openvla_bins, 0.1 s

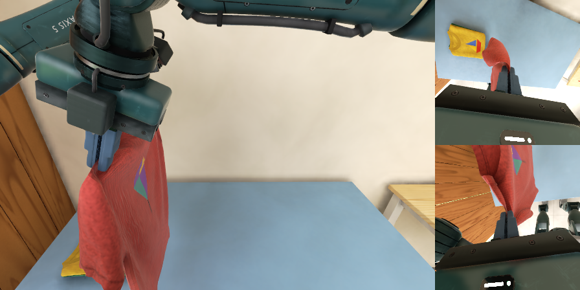R -150 17 264, -42 72 55, 91 37 21, 2. L -166 -100 493, 16 80 58, 99 -15 -6, 3. Base. Head 0 28. Camera 1443, 0 -88 -47

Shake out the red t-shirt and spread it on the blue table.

128 128 128 128 128 128 0 128 128 128 128 128 128 1 128 128 128 128 128
